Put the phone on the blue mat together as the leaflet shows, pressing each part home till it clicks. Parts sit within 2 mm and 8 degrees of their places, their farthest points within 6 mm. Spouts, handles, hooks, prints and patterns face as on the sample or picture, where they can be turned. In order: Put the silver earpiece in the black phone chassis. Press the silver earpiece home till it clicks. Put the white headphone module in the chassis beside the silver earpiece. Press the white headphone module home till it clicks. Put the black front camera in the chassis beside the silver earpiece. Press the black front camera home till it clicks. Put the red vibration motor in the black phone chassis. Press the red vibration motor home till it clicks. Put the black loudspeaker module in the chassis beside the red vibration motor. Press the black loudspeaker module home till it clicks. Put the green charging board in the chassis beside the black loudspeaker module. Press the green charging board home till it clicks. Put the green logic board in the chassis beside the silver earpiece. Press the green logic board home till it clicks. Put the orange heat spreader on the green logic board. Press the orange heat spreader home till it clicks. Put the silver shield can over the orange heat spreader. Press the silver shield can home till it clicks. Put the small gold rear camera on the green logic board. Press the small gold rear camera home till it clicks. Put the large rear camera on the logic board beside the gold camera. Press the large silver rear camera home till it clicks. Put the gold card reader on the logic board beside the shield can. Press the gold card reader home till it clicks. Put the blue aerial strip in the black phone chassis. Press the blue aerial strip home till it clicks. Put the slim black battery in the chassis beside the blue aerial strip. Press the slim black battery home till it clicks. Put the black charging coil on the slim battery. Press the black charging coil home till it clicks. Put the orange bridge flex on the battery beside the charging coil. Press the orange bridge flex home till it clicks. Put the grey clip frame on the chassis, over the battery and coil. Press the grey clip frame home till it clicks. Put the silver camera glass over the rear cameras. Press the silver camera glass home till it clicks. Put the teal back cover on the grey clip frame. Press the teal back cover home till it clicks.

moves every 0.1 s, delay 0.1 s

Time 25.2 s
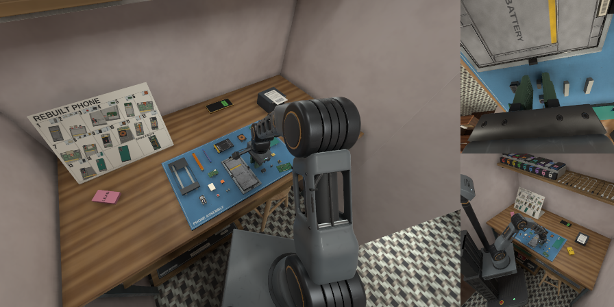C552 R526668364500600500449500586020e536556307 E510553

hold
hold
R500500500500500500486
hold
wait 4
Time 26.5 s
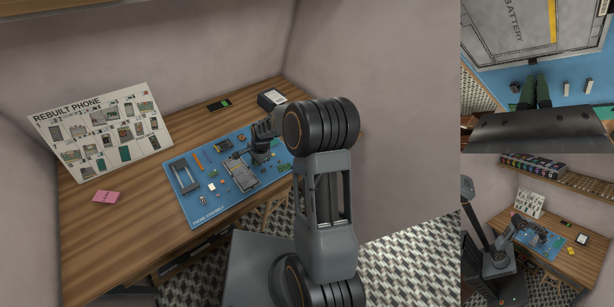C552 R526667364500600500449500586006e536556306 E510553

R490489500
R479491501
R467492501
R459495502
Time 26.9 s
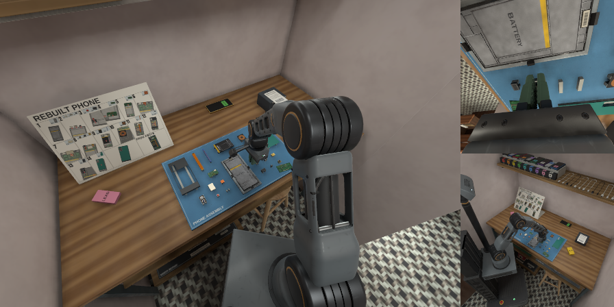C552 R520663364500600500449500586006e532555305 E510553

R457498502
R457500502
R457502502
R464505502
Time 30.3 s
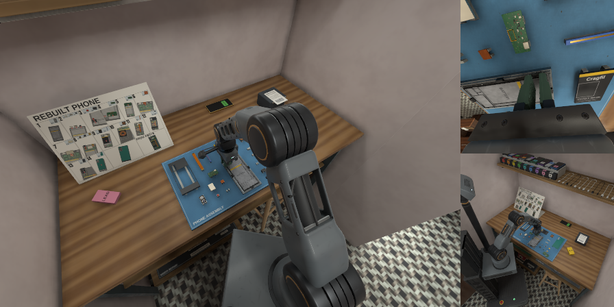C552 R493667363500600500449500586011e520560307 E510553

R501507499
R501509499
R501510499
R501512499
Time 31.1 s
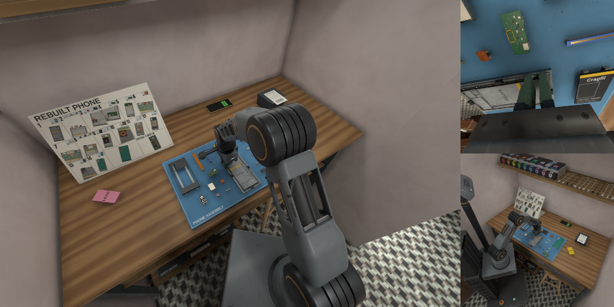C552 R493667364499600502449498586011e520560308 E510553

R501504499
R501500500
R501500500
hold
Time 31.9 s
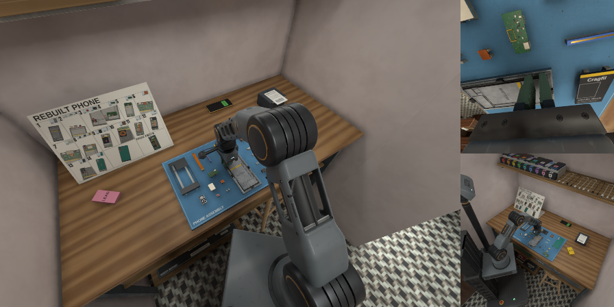C552 R494665363500600499449501586011e520559306 E510553

R518486499
R533488499
R545490499
R551493499
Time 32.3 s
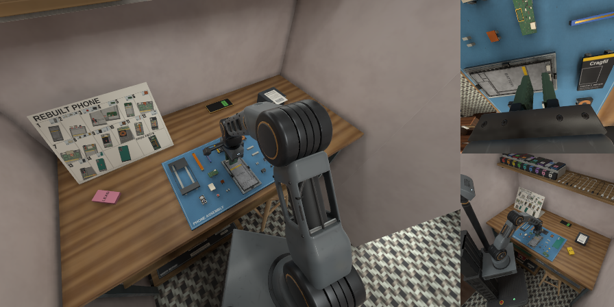C552 R504660363500600499448501586019e528554303 E510553

R551495499
R550499499
R551502499
R550506499
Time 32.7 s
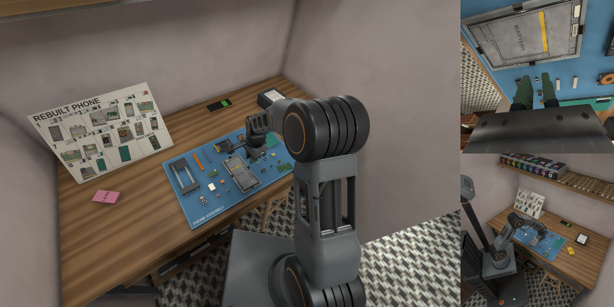C552 R526659363499600499448500586019e538551302 E510553

R548508499
R537510499
R523511500
R509507500
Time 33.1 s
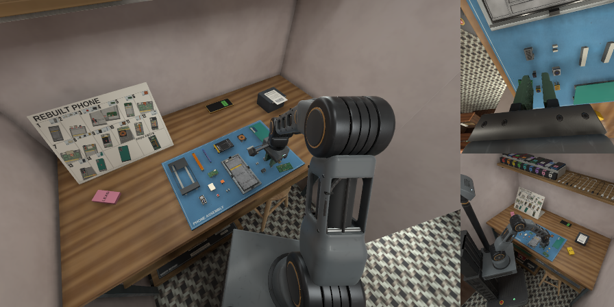C552 R544662362499600499448500586019e544553304 E510553

R502502500
hold
hold
R500504501501500500500
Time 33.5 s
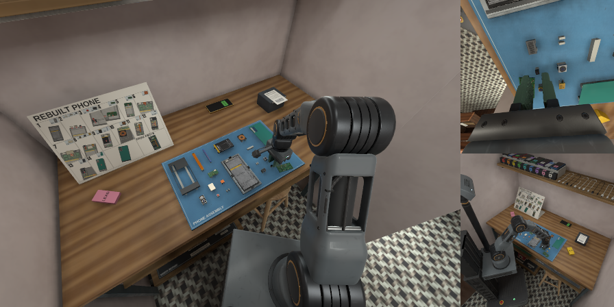C552 R545663362500600499449501586019e545553304 E510553

R500509500
R500510500
R500509500
R500506500
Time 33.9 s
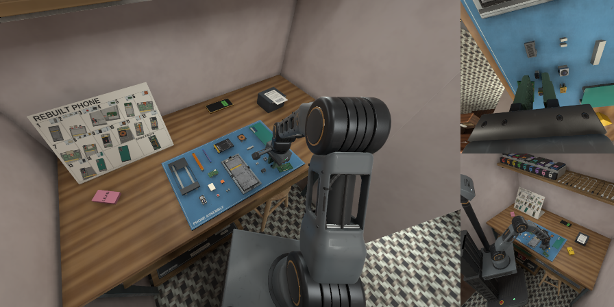C552 R545667363500600500449500586019e545554306 E510553

R500505500
hold
hold
hold
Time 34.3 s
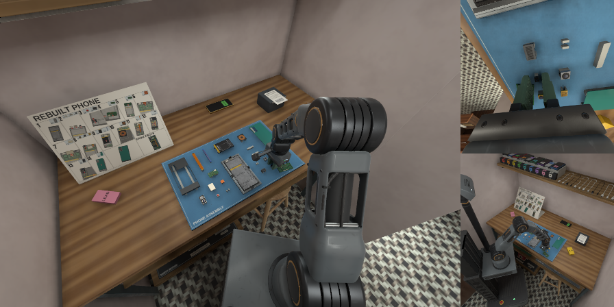C552 R545668363500600500449500586019e545555307 E510553

R500500500500500500487
hold
hold
hold
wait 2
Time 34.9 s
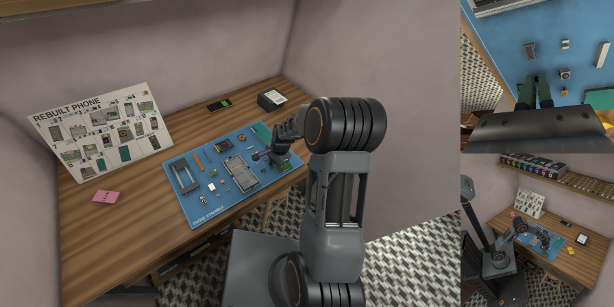C552 R545668363500600500449500586006e545555307 E510553

hold
R500499500500500500497
R500497500
R500492500500500500505
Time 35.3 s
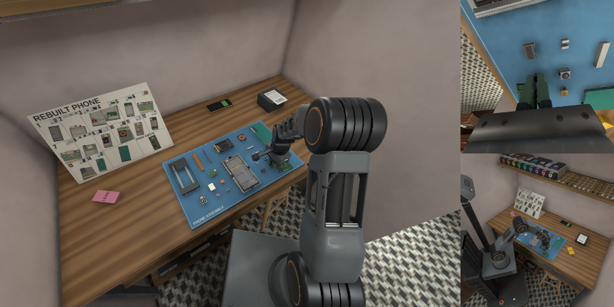C552 R545668363500600500449500586006e545555306 E510553

R496488501
R488488503
R475489507
R461492511
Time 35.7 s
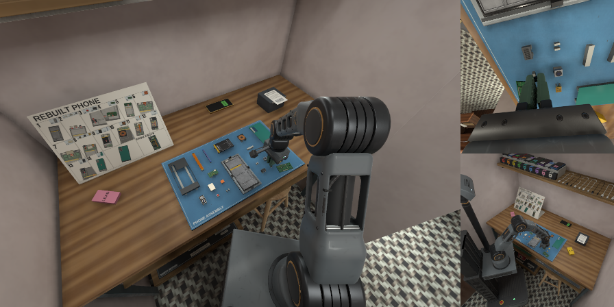C552 R540663364500600500448500586006e542553304 E510553

R452494513
R450497513
R450500514
R450504514
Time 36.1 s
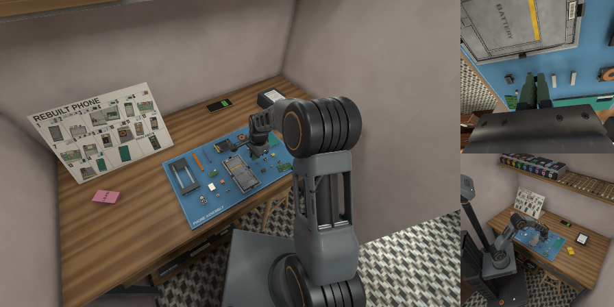C552 R519661370500600500449500586006e533557307 E510553

R457506512
R470508508
R485507504
hold
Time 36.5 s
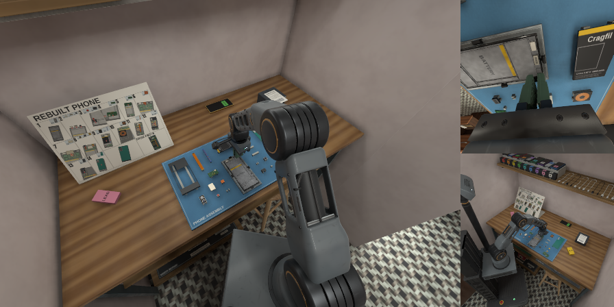C552 R505665373500600500448500586006e526562311 E510553

hold
R501500500
hold
R500502500
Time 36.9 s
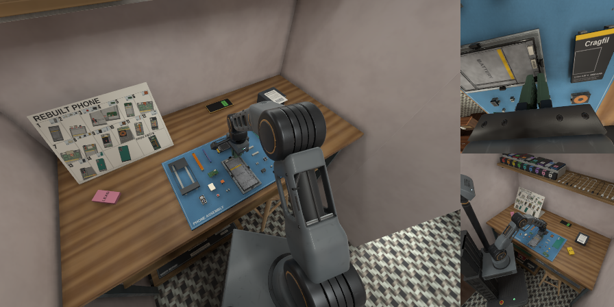C552 R505665373500600500448500586006e526562311 E510553

R501505500
R501506500
R501505500
R500504500
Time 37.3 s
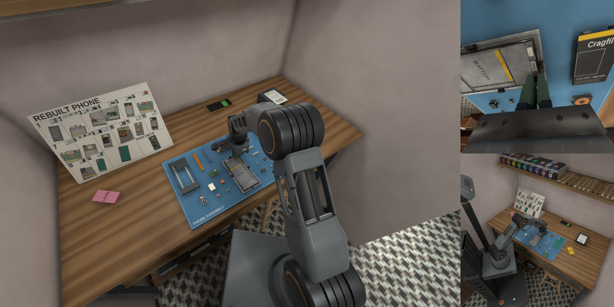C552 R505667373500600500448500586006e526563312 E510553

R500503500
R500502500
hold
hold
R500500500500499499510
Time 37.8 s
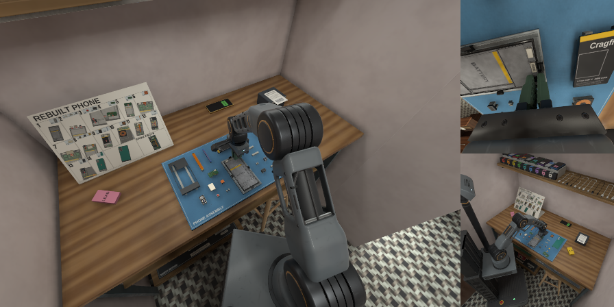C552 R505668374500600500449500586006e525564312 E510553

R500500500500499499505
R500500500500500500500
hold
R501498500
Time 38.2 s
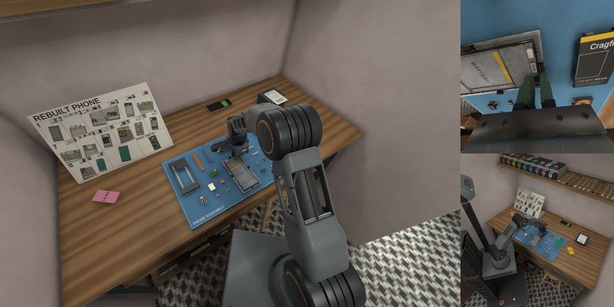C552 R505668374500600500448500585016e525564312 E510553

R500494500
R501493499
R502495497
R503499495
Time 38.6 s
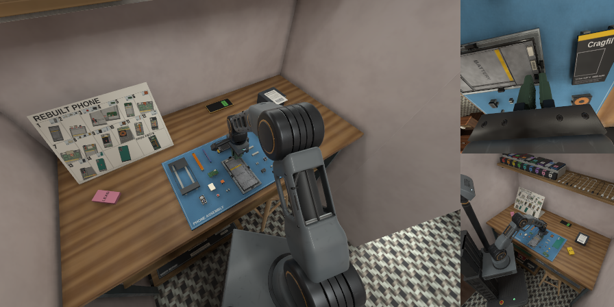C552 R505666373500600500448500585011e526562311 E510553

R503501495
R502502496
R501502498
R501503500
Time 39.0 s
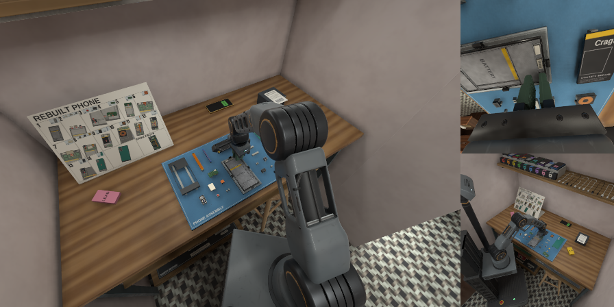C552 R506666371500600500448500585011e526561310 E510553

R500505500
R500505500
R500508499
R500510499
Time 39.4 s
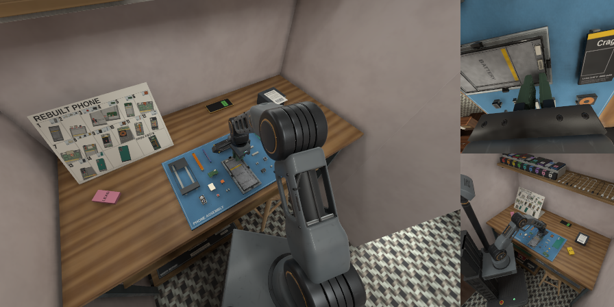C552 R506667372500600500448500585011e526562311 E510553

R500511499
R500513499
R501515498
R501516498
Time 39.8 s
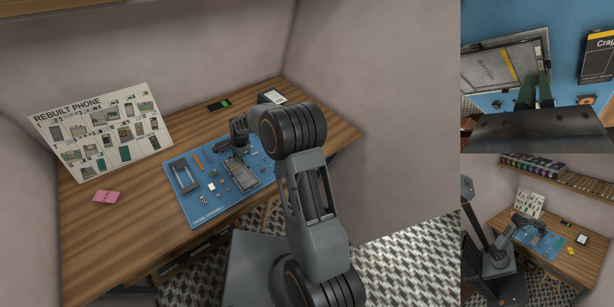C552 R506667372499600501448499585011e526562311 E510553

hold
R501512499
R500504499
R500501499
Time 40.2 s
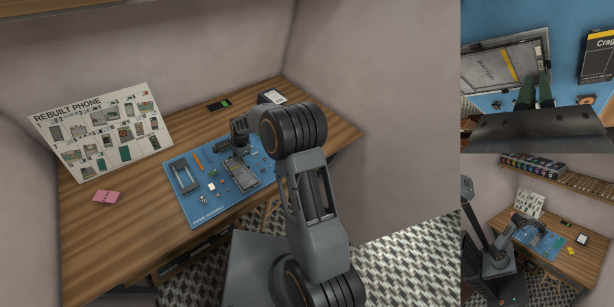C552 R506667372499600501448499585011e526562311 E510553

R500500499
hold
hold
R500501500
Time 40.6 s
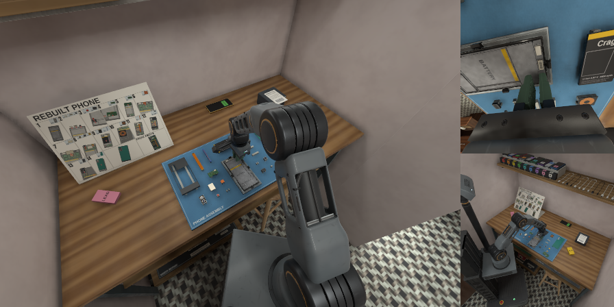C552 R506667371500600500448500585011e526562310 E510553

R500500500500500500511
R500495500
R500490499500499500500
R497487494500494500500
R494488488500487500500
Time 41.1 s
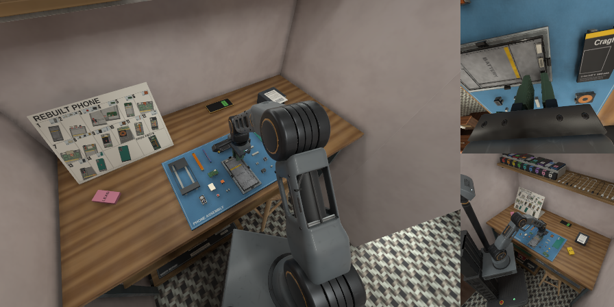C552 R506663370500600500445500583022e526559308 E510553

R489489478500477500500
R485490470500468500500
R482492465499464500500
R483494465499464500500
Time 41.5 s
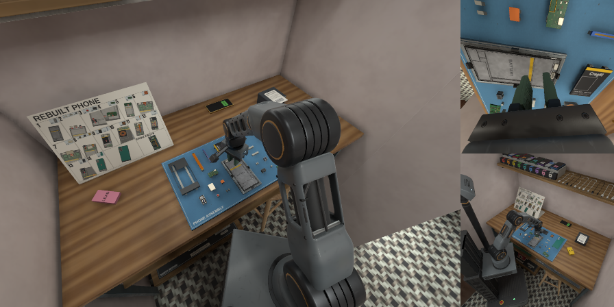C552 R499659356500600500412500547022e525553300 E510553

R483497465500463500500
R483499465500464500500
R482502466500464500500
R482504465499463500500
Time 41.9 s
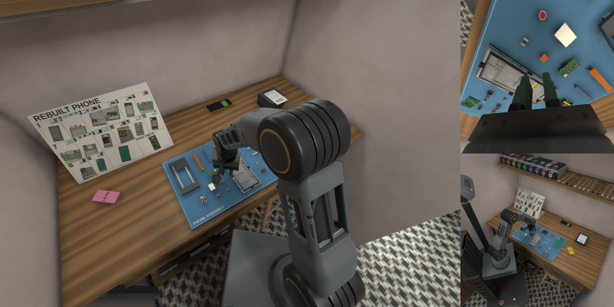C552 R492659343500600501400500501022e522548292 E510553

R483507465499464500500
R484508466500465500500
R488509476500474500500
R493510485499484500500
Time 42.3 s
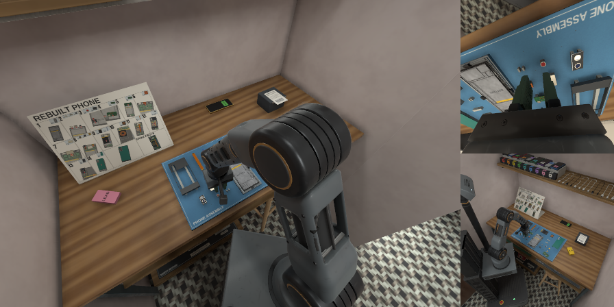C552 R486662330501600501411501454022e519547287 E510553

R497507493499493500500
hold
hold
hold
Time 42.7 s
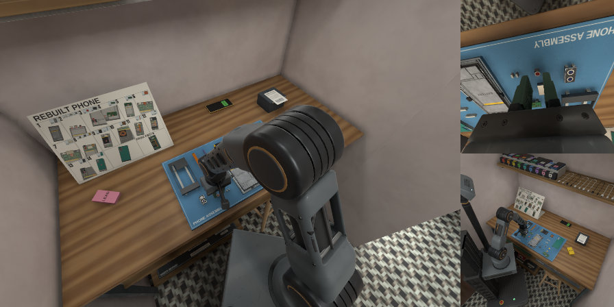C552 R485664328501600500414501448022e518547287 E510553

R500504500
R500508500
R499510500
R499509501500500501500
R500507500
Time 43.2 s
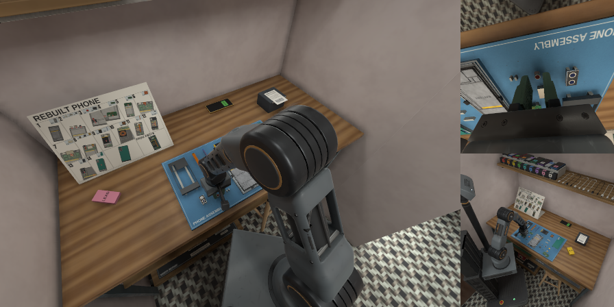C552 R485667328500600500414500448022e516549289 E510553

R501504500
R500502500
hold
hold
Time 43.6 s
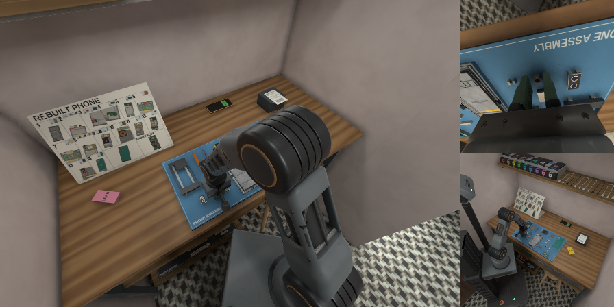C552 R485669328500600500414500448022e515550290 E510553

hold
R500499500500500500485
hold
hold
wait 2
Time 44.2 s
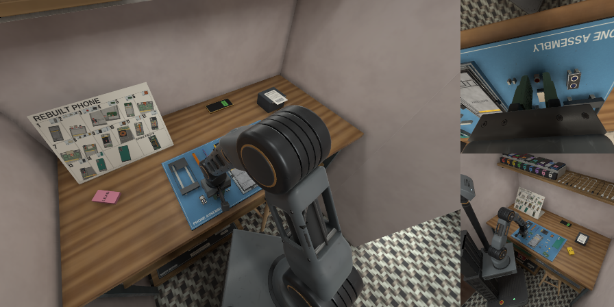C552 R485668328500600500414500448015e516550290 E510553

hold
hold
hold
R500497500
R500492500
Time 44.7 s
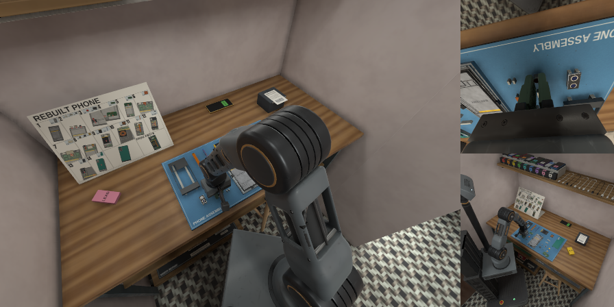C552 R485668328500600500414500448009e516549290 E510553

R504489502
R511490504
R522491509
R533494515
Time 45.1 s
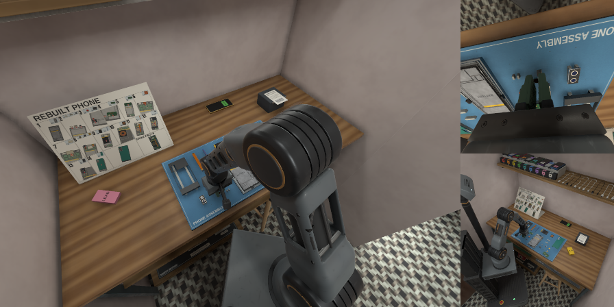C552 R488664329500600500414500448009e520547288 E510553

R540497518
R543500519
R536503516
R525506511
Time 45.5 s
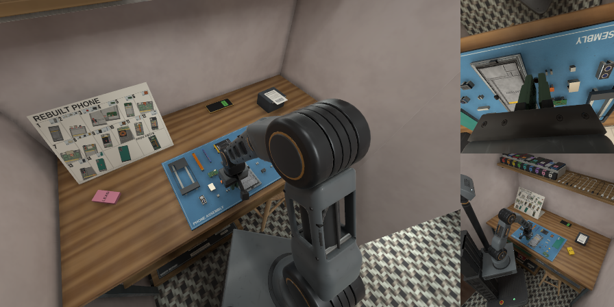C552 R505663337499600500414499448009e528546291 E510553

R513505506501500499500
R505502502
hold
hold
